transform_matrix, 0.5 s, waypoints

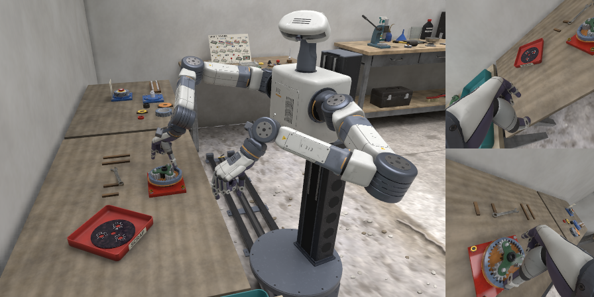R 591 -113 106, -1 -1 -100, 51 -86 0, 70, tips 15 -12 123, 15 104 124, 6 43 75, -10 40 66, -21 39 60. L 495 276 163, 0 0 -100, -99 17 0, 32, tips 15 -14 124, 15 -79 126, 6 -43 74, -9 -40 66, -21 -39 60. Base. Camera 835 1022 705, -36 -83 -44, -92 40 -1
right matrix: 0.857 0.515 -0.007 0.591 0.515 -0.857 -0.007 -0.113 -0.009 0.002 -1.000 0.106; gripper: 0.070; thumb: 0.015 -0.012 0.123; index: 0.015 0.104 0.124; middle: 0.006 0.043 0.075; ring: -0.010 0.040 0.066; little: -0.021 0.039 0.060
left matrix: -0.172 -0.985 -0.001 0.495 -0.985 0.172 -0.002 0.276 0.002 0.001 -1.000 0.163; gripper: 0.032; thumb: 0.015 -0.014 0.124; index: 0.015 -0.079 0.126; middle: 0.006 -0.043 0.074; ring: -0.009 -0.040 0.066; little: -0.021 -0.039 0.060
base: 0.000 0.000 0.000

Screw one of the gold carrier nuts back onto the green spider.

right matrix: 0.858 0.514 -0.007 0.590 0.514 -0.858 -0.003 -0.113 -0.008 0.000 -1.000 0.106; gripper: 0.071; thumb: 0.015 -0.011 0.123; index: 0.015 0.105 0.124; middle: 0.006 0.044 0.075
left thumb: 0.015 -0.014 0.125; ring: -0.010 -0.040 0.066
base: 0.002 0.008 0.145
